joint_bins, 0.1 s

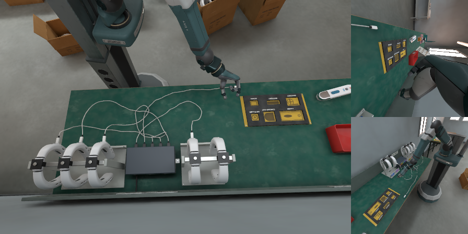R joints 22 47 106 -29 -60, 652 -262 197, 27 -67 -69, 93 37 0, 28, tips 15 17 124, 15 77 125, 7 43 74. Torso joints 716. Base. Camera 471 -681 989, -8 32 -94, 99 16 -3

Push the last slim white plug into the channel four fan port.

128 128 128 128 128 75 128 128 128 128 128 128 128 128 128 128 128 128 128
